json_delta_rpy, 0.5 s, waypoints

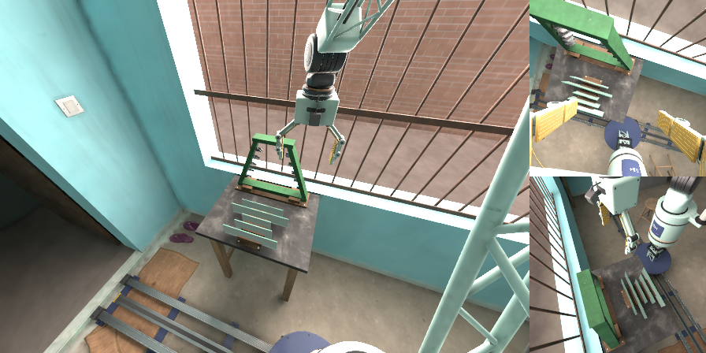R 624 160 437, 0 -1 -100, 0 -100 1, 176. Base. Camera 61 224 848, 73 12 -67, 17 -99 0

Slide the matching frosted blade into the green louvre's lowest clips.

{"arm": {"position": {"x": 0.7, "y": -0.5, "z": -0.6}, "rotation": {"roll": 0.5, "pitch": -0.1, "yaw": 0.0}}, "base": {"forward": -21.4, "left": -121.7, "turn_left": 15.3}}
